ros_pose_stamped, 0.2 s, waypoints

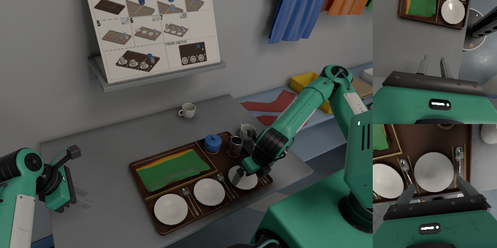R 367 -49 53, 17 0 -99, 0 -100 0, 110. L 444 487 156, 1 -49 -87, -100 0 -1, 30. Base. Camera 0 461 774, 65 -39 -65, -46 -88 8
right_pose: {position: {x: 0.3673, y: -0.0489, z: 0.0528}, orientation: {x: -0.996, y: -0.002, z: -0.085, w: 0.002}}
right_gripper: {position: 0.1100}
left_pose: {position: {x: 0.4436, y: 0.4870, z: 0.1561}, orientation: {x: 0.685, y: -0.684, z: 0.182, w: 0.175}}
left_gripper: {position: 0.0298}
base: {forward: 0.0000, left: 0.0000, turn_left: 0.000}

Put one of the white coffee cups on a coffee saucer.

right_pose: {position: {x: 0.3737, y: -0.0603, z: 0.0652}, orientation: {x: -0.997, y: -0.002, z: -0.078, w: 0.001}}
right_gripper: {position: 0.0990}
left_pose: {position: {x: 0.4436, y: 0.4868, z: 0.1562}, orientation: {x: 0.685, y: -0.684, z: 0.181, w: 0.175}}
base: {forward: 0.0000, left: -0.0001, turn_left: 0.000}
